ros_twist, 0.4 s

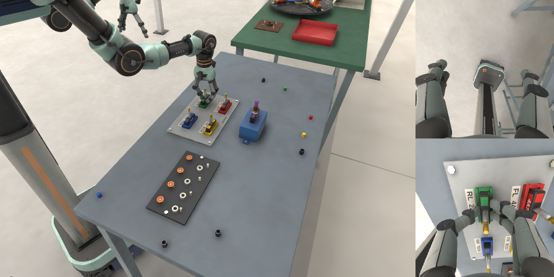R 537 -223 859, -1 -4 -100, 39 -92 3, 14, tips 0 -15 146, 12 16 147, -12 16 147. L 509 258 994, 0 0 -100, 31 -95 0, 126, tips 0 75 145, 12 -74 147, -12 -74 147. Base. Camera -59 -910 1512, 47 53 -70, 75 -67 0

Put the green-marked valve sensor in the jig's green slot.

right_twist: {linear: {x: 0.000, y: 0.000, z: 0.000}, angular: {x: 0.00, y: 0.00, z: 0.00}}
right_gripper: {position: 0.025}
right_thumb: {thumb_x: 0.000, thumb_y: -0.020, thumb_z: 0.001}
right_index: {index_x: 0.000, index_y: 0.020, index_z: 0.001}
right_middle: {middle_x: 0.000, middle_y: 0.020, middle_z: 0.001}
left_twist: {linear: {x: 0.000, y: 0.000, z: 0.000}, angular: {x: 0.00, y: 0.00, z: 0.00}}
left_gripper: {position: 0.126}
left_thumb: {thumb_x: 0.000, thumb_y: 0.000, thumb_z: 0.000}
left_index: {index_x: 0.000, index_y: 0.000, index_z: 0.000}
left_middle: {middle_x: 0.000, middle_y: 0.000, middle_z: 0.000}
cmd_vel: {linear: {x: 0.000, y: 0.000}, angular: {z: 0.000}}
